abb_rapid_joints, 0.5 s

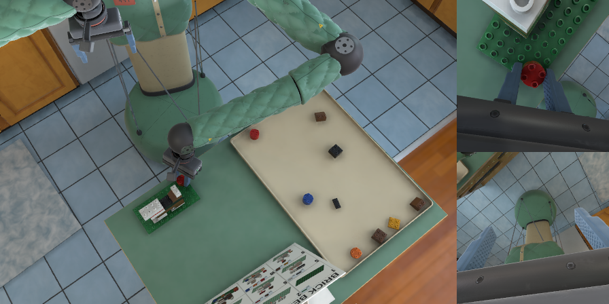R joints 115 40 -75 125 -56 103 -88, 490 -82 450, 0 0 -100, 0 -100 0, 110. L joints 87 36 -98 116 74 -70 39, 691 9 27, 18 -18 -97, -70 -71 0, 30. Torso joints 660. Camera 1204 79 1335, -40 7 -91, 22 97 -3
T_ROB_R: MoveAbsJ [115.4,40.2,-74.7,125.1,-55.8,103.0,-88.5], vmax, fine, tool0;
T_ROB_R: g_MoveTo 110.0;
T_ROB_L: MoveAbsJ [87.3,35.7,-98.3,116.0,73.8,-70.2,38.7], vmax, fine, tool0;
T_ROB_L: g_MoveTo 30.3;
Set_torso [659.9];

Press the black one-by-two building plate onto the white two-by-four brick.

T_ROB_R: MoveAbsJ [115.0,40.3,-74.9,125.5,-56.2,102.7,-88.4], vmax, fine, tool0;
T_ROB_L: MoveAbsJ [87.2,35.9,-98.1,116.2,73.8,-70.3,38.6], vmax, fine, tool0;
T_ROB_L: g_MoveTo 41.3;
Set_torso [665.3];
